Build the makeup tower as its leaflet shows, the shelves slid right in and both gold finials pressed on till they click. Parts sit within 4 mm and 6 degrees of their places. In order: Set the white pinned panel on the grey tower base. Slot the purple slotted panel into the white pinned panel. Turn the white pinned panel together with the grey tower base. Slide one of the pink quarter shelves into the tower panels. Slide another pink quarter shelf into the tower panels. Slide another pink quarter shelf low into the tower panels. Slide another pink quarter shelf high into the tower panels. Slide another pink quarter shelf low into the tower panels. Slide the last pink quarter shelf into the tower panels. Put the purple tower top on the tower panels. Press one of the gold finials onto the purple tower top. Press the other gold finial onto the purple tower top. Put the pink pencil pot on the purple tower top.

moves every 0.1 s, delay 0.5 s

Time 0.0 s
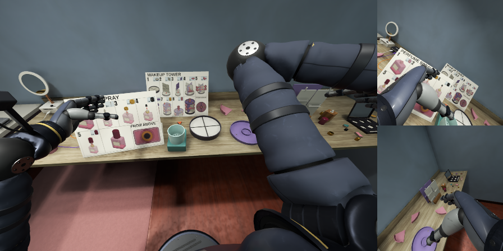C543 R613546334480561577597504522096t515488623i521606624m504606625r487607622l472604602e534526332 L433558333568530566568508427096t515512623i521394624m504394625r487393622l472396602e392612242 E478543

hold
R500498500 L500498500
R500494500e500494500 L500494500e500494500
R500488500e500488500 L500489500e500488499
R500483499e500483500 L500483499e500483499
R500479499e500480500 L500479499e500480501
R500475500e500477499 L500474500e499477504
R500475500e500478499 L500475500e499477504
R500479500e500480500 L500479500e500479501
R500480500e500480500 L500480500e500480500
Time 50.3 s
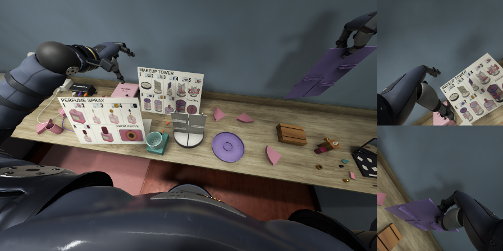C559 R621558357537592512482495598000t515538624i524551625m506553625r490542556l478541551e630552262 L436578365510591541477542412096t515512623i524395624m506394625r490460566l479461560e368571273 E509559

R448500497500485501500
R448500496500485500500
R448499495500485500500
R448499494500485500500
R448499493500485501500e487498518
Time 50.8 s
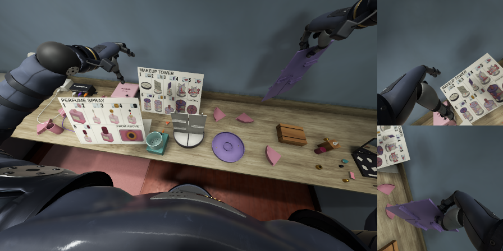C559 R592559358532592522454495589000t515538624i524551625m506553625r490542556l478541551e627553269 L436578365510591541477542412096t515512623i524395624m506394625r490460566l479461560e368571273 E509559

R449499492500484501500
R449500492500484500500
R449500491500485500500
R449499490500485500500
R449499489500484501500
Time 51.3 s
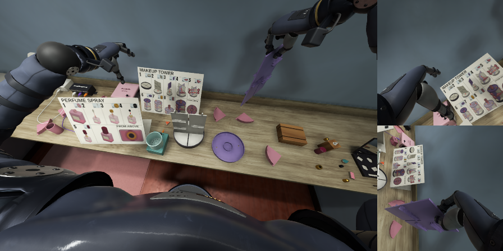C559 R563559355525592530431495572000t515538624i524551625m506553625r490542556l478541551e621554279 L436578365510591541477542412096t515512623i524395624m506394625r490460566l479461560e368571273 E509559

R449499487500484501500
R450499486500484500500
R450499486500484500500m499492496r500501499e476496519
R450499487500484500500
R451499487500484501500
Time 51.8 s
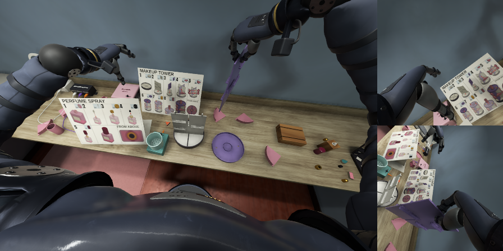C559 R534560350515592536413495548000t515538624i524551625m506553625r490542556l478541551e610555291 L436579365510591541477542412096t515512623i524395624m506394625r490460566l479461560e368571273 E509559

R458508488500487501500
R469522491500491500500
R483528494501494500500
R495529497
R501526499
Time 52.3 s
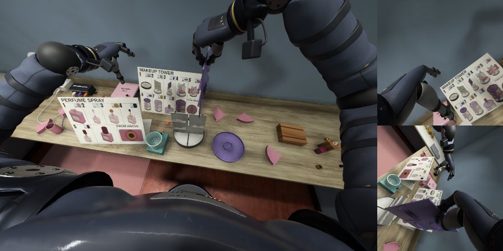C559 R506559343503592538402495520000t515538624i524551625m506553625r490543556l478541551e595552302 L436578365510591541477542412096t515512623i524395624m506394625r490460566l479461560e368571273 E509559

R501521500500500501500
R500513500
hold
R500500499
hold
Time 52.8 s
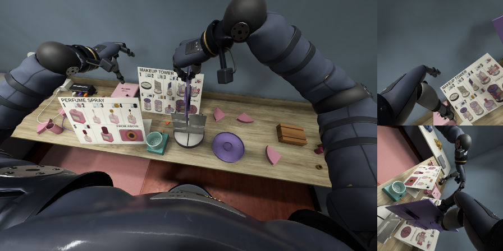C559 R497573341500592539401495510000t515538624i524551625m506553625r490543556l478541551e591561303 L436578365510591541477542412096t515512623i524395624m506394625r490460566l479461560e368571273 E509559

hold
hold
hold
R500503499502503500500
R500508499504504501500
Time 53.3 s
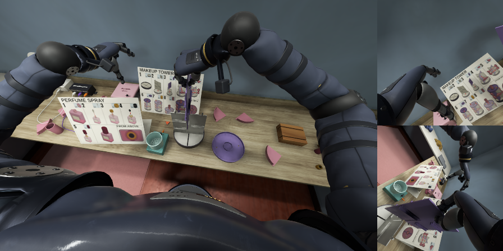C559 R497576341499592539401495510000t515538624i524551625m506553625r490543556l478541551e592563302 L436578365511591541477542412096t515512623i524395624m506394625r490460566l479461560e368571273 E509559

R500511498504503501500
R500512498
R500512499
R500513500
R500518500
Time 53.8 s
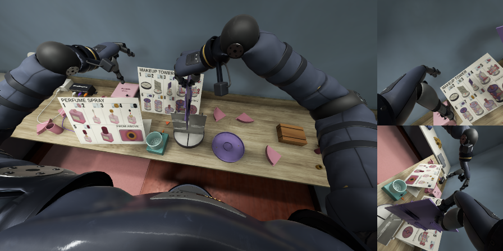C559 R497578341500591541401494513000t515538624i524551625m506553625r490543556l478541551e593565301 L436578365511591541477542412096t515512623i524395624m506394625r490460566l479461560e368571273 E509559

R500523499m499491495
R501526499
R501527500
R501527500
R500525500
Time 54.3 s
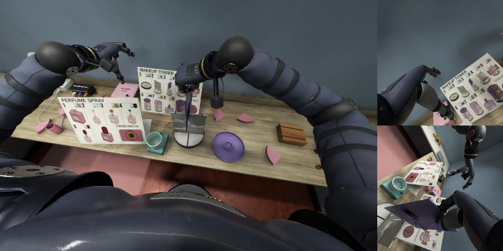C559 R497586341500590543401493514000t515538624i524551625m506553625r490543556l478541551e594570300 L436578365511591541477542412096t515512623i524395624m506394625r490460566l479461560e368571273 E509559

R500520499
R500515499
R500513499
R500512500
R500513500
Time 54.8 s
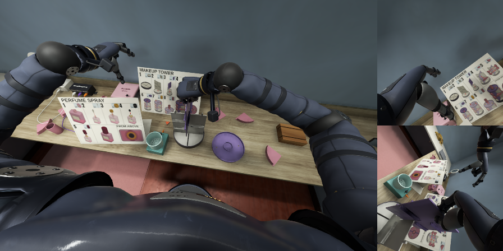C559 R497601341500590543401493514000t515538624i524551625m505552625r490543556l478541551e595578296 L436578365510591541477542412096t515512623i524395624m506394625r490460566l479461560e368571273 E509559

R500514500
R501516499e502505496
R501518499
R501518499
R501518500
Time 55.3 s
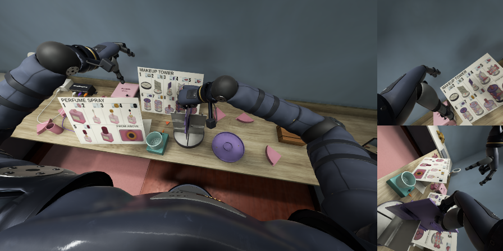C559 R497609341500590543401493514000t515538624i524551625m505552625r490543556l478541551e595583294 L436578365510591541477542412096t515512623i524395624m506394625r490460566l479461560e368571273 E509559

R501518500
R501516500
R501515499
R501512499
R501507499
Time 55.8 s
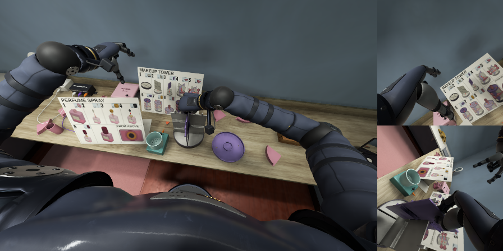C559 R498619341500590543401493514000t515538624i524551625m505552625r490543556l478541551e595587291 L436578365510591541477542412096t515512623i524395624m506394625r490460566l479461560e368571273 E509559

hold
hold
hold
R503502500
R505506500500501500500
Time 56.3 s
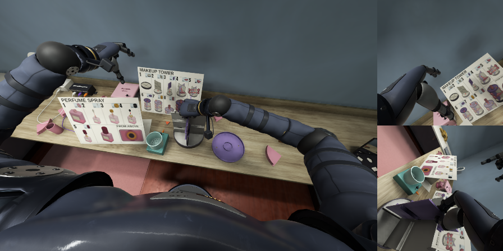C559 R498626341500590543401493514000t515538624i524551625m505552625r490543556l478541551e595590289 L436578365511591541477542412096t515512623i524395624m506394625r490460566l479461560e368571273 E509559

R504508499
R501508499
hold
R500501500
hold
hold
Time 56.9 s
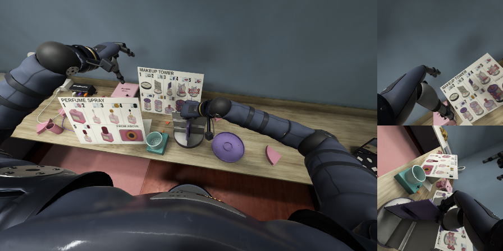C559 R499629340500590543401493515000t515538624i524551625m505552625r490543556l478541551e596591288 L436578365511591541477542412096t515512623i524395624m506394625r490460566l479461560e368571273 E509559

Rt501516494
hold
hold
hold
hold
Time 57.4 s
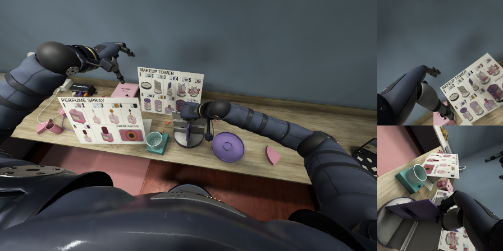C559 R499630341500590543401493515000t515538624i524551625m505552625r490543556l478541551e596592287 L436578365511591541477542412096t515512623i524395624m506394625r490460566l479461560e368571273 E509559

R501499499
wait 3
R500501499
R501503500500501500500
R501504500
R500504500
R499504500
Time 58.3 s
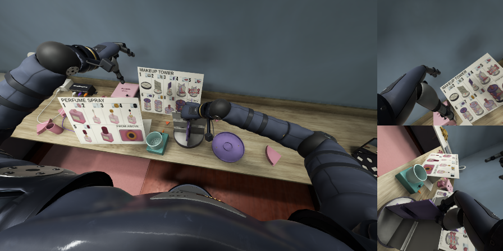C559 R499630340500590543401493515000t514538624i524551625m505552625r490543556l478541551e596592287 L436578365511591541477542412096t515512623i524395624m506394625r490460566l479461560e368571273 E509559

R499505499
R498505499
R498504500m500490494
R498503500500499500500
hold
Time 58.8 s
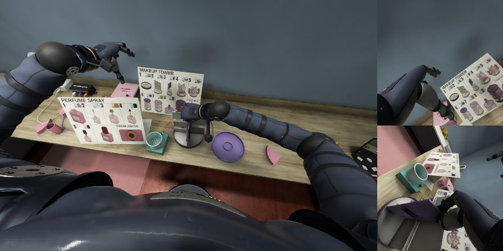C559 R499632341501590543402493516000t514538624i524551625m505552625r490543556l478541551e596593287 L436578365511591541477542412096t515512623i524395624m506394625r490460566l479461560e368571273 E509559

hold
hold
R500500500
hold
hold
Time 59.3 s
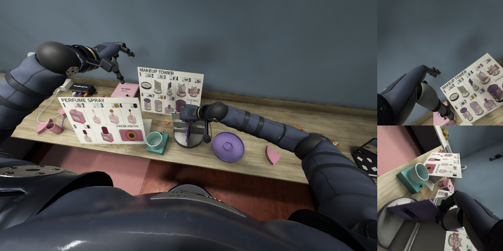C559 R498634341500590543401493515000t514538624i524551625m505552624r490543556l478541551e595594287 L436578365510591541477542412096t515512623i524395624m506394625r490460566l479461560e368571274 E509559

hold
R500499500
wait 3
R500500500t502514495i498492497m501492495
Rt501506498i499497499m500497498
Rt500499500i500501500m499500500
Rt500498500i500502500m499502500
Rt500497500i500503500m499503500
Rt500497500i500504500m500504500
Rt500491500i500513500m500511501r500499504l500500502
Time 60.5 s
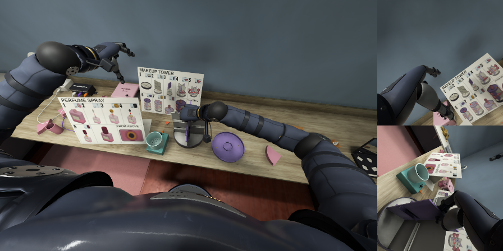C559 R498634341500590543401493515000t514537624i524551625m506552624r490543556l478541551e595594287 L436578365510591541477542412096t515512623i524395624m506394625r490460566l479461560e368571273 E509559

Rt501494500m501510501r500499503l500499503
Rm501508501r500498507l501498506
Ri500504500m501503500r500499504
Rl500500503
Rm501501500r500500502l500500502
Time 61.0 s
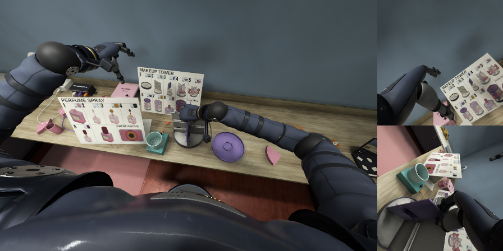C559 R498634341500590543401493515011t514532624i524557625m504558625r490542556l478541551e595594287 L436578365510591541477542412096t515512623i524395624m506394625r490460566l479461560e368571273 E509559

Rr500500502l500500502
Rr500500502
Rr500500502
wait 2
R500493499
R500483499
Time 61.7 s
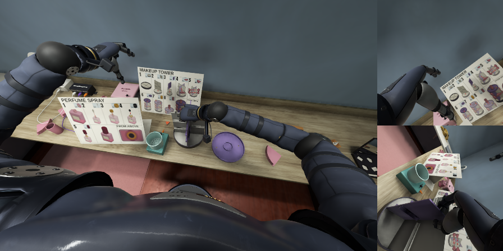C559 R498634341500590543401493515024t515528624i524566625m506566625r490541565l479540559e595594287 L436578365510591541477542412096t515512623i524395624m506394625r490460566l479461560e368571273 E509559

R500476500l500499501
R500472500
R499469501497497500500
R498467503494494500500
R498477503495495500500
hold
R500499500
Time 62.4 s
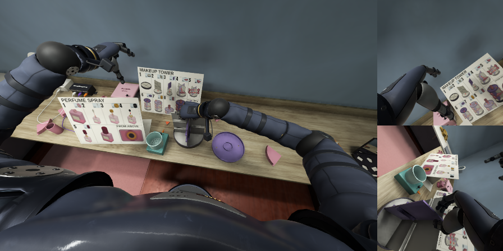C559 R498625341500590543401493515024t515528624i524566625m506566625r490541566l478539560e595590289 L436578365511591541477542412096t515512623i524395624m506394625r490460566l479461560e368571273 E509559

hold
hold
hold
R500501500
hold
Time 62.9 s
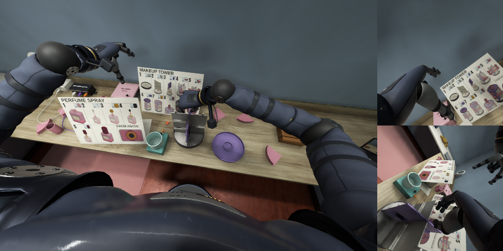C559 R497615341498593537401494509024t515528624i524566625m506566625r490541566l478539560e595583293 L436578365511591541477542412096t515512623i524395624m506394625r490460566l479461560e368571273 E509559

hold
hold
R499499503495493499500t500493500i500507500m500507500
R497497506489486498500t500484500i500515500m500515500
R497495508487484498500t500477500i500523500m500523500
R499495508486485497500t500478500i500521500m500521500
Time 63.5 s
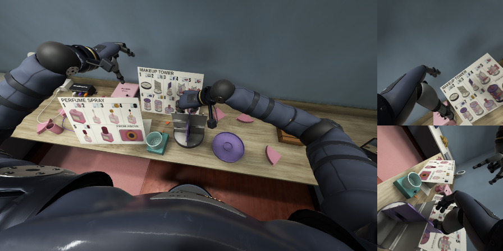C559 R497616341498593537401494509024t515528624i524566625m506566625r490541566l478539560e595583293 L436578365511591541477542412096t515512623i524395624m506394625r490460566l479461560e368571273 E509559

R502495507487485496500
R505496507487485496500
R507506506489486496500m500502500
R506517505491489496500
R503527502495494497500
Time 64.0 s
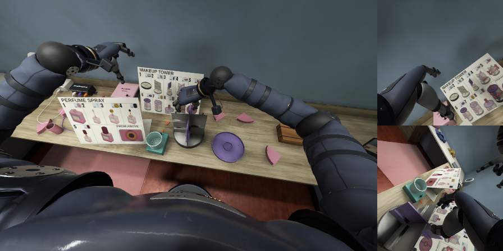C559 R496614344496599516401498485072t515504625i524591625m506591626r490541566l478539560e589578299 L436578365510591541477542412096t515512623i524395624m506394625r490460566l479461560e368571273 E509559

R501531501
R501529500500500499500
R501523499
R500519499
R500516500
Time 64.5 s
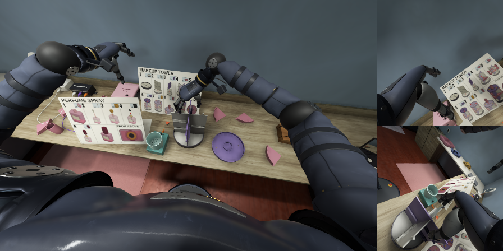C559 R499620345500600500406500467080t515499624i524594625m506594625r490541566l478539560e578577304 L436578365510591541477542412096t515512623i524395624m506394625r490460566l479461560e368571273 E509559

R500509500
hold
hold
hold
hold
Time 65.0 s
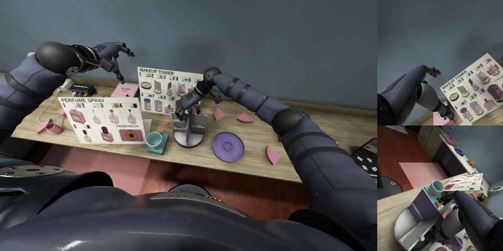C559 R499633346501600500406501467080t515499624i524594625m506594625r490541566l478539560e576583302 L436578365510591541477542412096t515512623i524395624m506394625r490460566l479461560e368571273 E509559

hold
R500499500
hold
R500499500
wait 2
R500499500500501501500
R500498499500503501500
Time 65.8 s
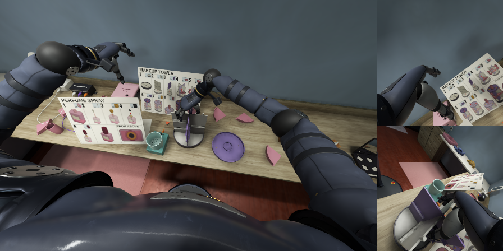C559 R499633346501600500406501467080t515499624i524594625m506594625r490541566l478539560e576584302 L436578365510591541477542412096t515512623i524395624m506394625r490460566l479461560e368571273 E509559

R500498499500506500500
R500499500500509500500e508498498
R500500499500511500500
R500500499500513500500
R500500499500514500500
R502500500500515501500
R503500500500515501500
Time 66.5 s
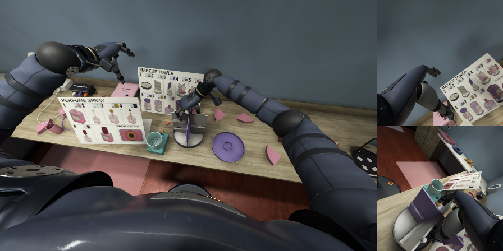C559 R499633345500600500404500473080t515499624i524594625m506594625r490541566l478539560e579583301 L436578365511591541477542412096t515512623i524395624m506394625r490460566l479461560e368570273 E509559

R503500500500515500500t507500501
R502500499500516500500t508500501m497498500
R503500499500516500500t510501501m496498500
R503500499500516500500t511501501
R503500499500516500500t511501500m496498499e510498496
